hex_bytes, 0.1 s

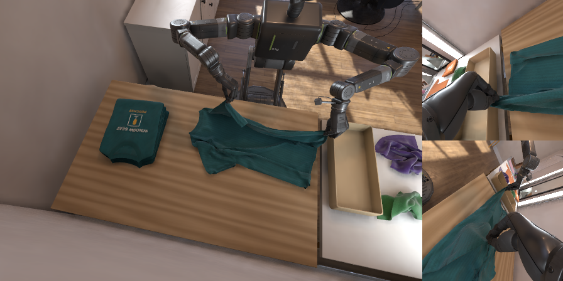R 73 882 611, -7 92 -38, 98 0 -19, 0, tips 13 44 124, 22 49 125, 7 53 127, -13 47 122, -28 49 109. L 543 943 449, 0 100 0, -18 0 98, 0, tips 12 -50 122, 22 -47 124, 1 -51 127, -13 -47 122, -28 -49 110. Base. Camera 1070, -1 92 40, 100 1 0

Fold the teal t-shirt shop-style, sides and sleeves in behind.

8408077E07F57DB80BFFF8008008008008008008008008008008008008008008007EB8378058007FF823FFF800800800800800800800800800800800800800800800800800800
